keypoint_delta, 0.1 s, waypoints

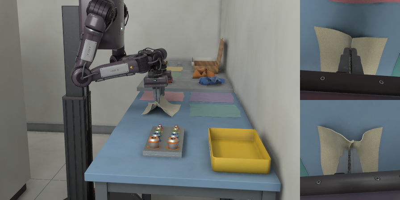R 36 426 1770, 7 100 -1, -99 7 15, 2. L 66 427 1948, 7 100 -1, 99 -7 -15, 2. Base. Camera 493, 0 23 97, 100 0 0

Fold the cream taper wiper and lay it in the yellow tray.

R512460500525495498517501498 L502460500518496500527498498 B500500500
